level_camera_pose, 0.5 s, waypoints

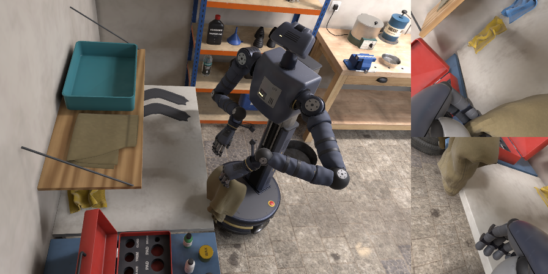R 274 1325 1137, 1 100 0, -62 0 -78, 59, tips 15 10 124, 21 84 125, 4 84 125, -12 85 122, -27 87 109. L 256 1194 853, -8 100 0, 99 8 11, 4, tips 15 -38 124, 17 -58 125, 3 -56 125, -13 -52 122, -27 -52 109. Base. Camera 2204, 10 73 68, 99 -13 0
R569831534501600500438500422059t500500500i500500500m500500500r500500500l500500500 L564798463492600500599508511004t500500500i500500500m500500500r500500500l500500500 B500500500

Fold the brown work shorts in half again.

R570831535500600499437500423060 L565798464491600500599509510000t504468484i502521491m501509496r500501499 B515499447
